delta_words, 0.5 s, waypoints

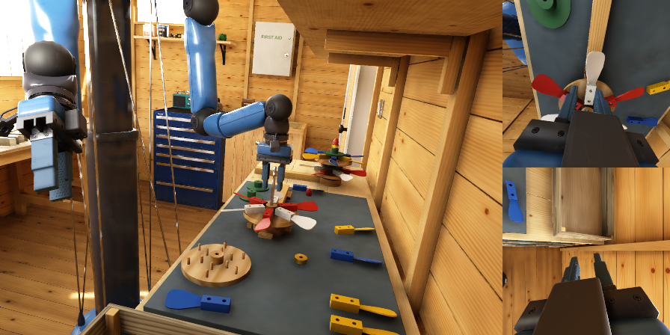R -266 177 443, 31 73 -61, -1 -64 -77, 30. L 86 311 916, 1 100 -3, 96 -2 -29, 32. Base. Camera 432, 2 27 96, 100 -8 0

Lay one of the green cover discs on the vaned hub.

R right 0 L left 39 down 13 away 115 tipaway 25 cw 18 tipright 13 open 9 B500500500
